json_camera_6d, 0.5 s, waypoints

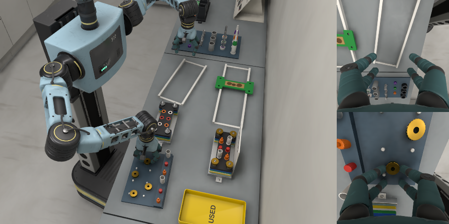R -83 183 1291, -1 66 75, -99 -11 9, 25, tips 19 -21 131, 19 21 131, -19 20 131, -19 -21 131. L 85 -301 1520, -1 66 75, -97 -17 14, 67, tips 19 41 131, 19 -41 131, -19 -41 131, -19 41 131. Base. Camera 1115, 1 -66 -75
{"right": {"position": [-0.083, 0.183, 1.291], "rotation": [-0.142, 0.745, -0.651, -0.990, -0.112, 0.088], "gripper": 0.025, "thumb": [0.019, -0.021, 0.131], "index": [0.019, 0.021, 0.131], "middle": [-0.019, 0.020, 0.131], "ring": [-0.019, -0.021, 0.131]}, "left": {"position": [0.085, -0.301, 1.520], "rotation": [-0.224, 0.734, -0.642, -0.975, -0.173, 0.142], "gripper": 0.067, "thumb": [0.019, 0.041, 0.131], "index": [0.019, -0.041, 0.131], "middle": [-0.019, -0.041, 0.131], "ring": [-0.019, 0.041, 0.131]}, "base": [0.000, 0.000, 0.000]}

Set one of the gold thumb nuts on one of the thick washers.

{"right": {"position": [-0.083, 0.183, 1.291], "rotation": [-0.142, 0.745, -0.651, -0.990, -0.112, 0.088], "gripper": 0.007, "thumb": [0.019, -0.013, 0.129], "index": [0.019, 0.012, 0.129], "middle": [-0.019, 0.009, 0.128], "ring": [-0.019, -0.011, 0.128]}, "left": {"position": [0.085, -0.301, 1.520], "rotation": [-0.224, 0.735, -0.641, -0.975, -0.173, 0.142], "gripper": 0.068, "thumb": [0.019, 0.041, 0.131], "index": [0.019, -0.043, 0.131], "middle": [-0.019, -0.041, 0.131], "ring": [-0.019, 0.042, 0.131]}, "base": [0.000, 0.000, 0.000]}
